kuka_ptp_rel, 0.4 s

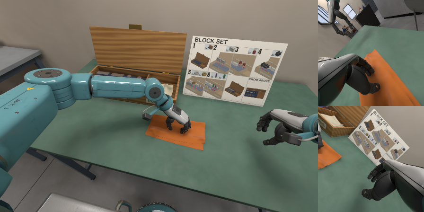R joints 98 77 -93 141 -127 73 -110, 417 -275 129, 0 0 -100, 100 0 0, 34, tips 15 22 124, 21 71 125, 4 72 125. L joints 86 26 -97 93 97 -46 -32, 451 3 16, 0 0 -100, 3 100 0, 34, tips 15 -22 124, 21 -71 125, 5 -71 125. Torso joints 297. Base. Head 12 48. Camera 149 17 491, 66 14 -74, 21 -98 0

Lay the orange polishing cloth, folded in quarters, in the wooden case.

R: PTP_REL {A1 0.01, A2 -0.04, A3 0.02, A4 -0.08, A5 0.04, A6 -0.01, A7 -0.04}
R: GRIP(34.6)
L: PTP_REL {A1 -0.32, A2 -0.07, A3 -0.05, A4 -0.23, A5 -0.13, A6 0.15, A7 -0.21}
L: GRIP(24.7)
L: SET_thumb({thumb_x 0.0, thumb_y -5.1, thumb_z -0.1})
L: SET_index({index_x 0.2, index_y 6.3, index_z -0.1})
L: SET_middle({middle_x -0.2, middle_y 6.6, middle_z -0.1})
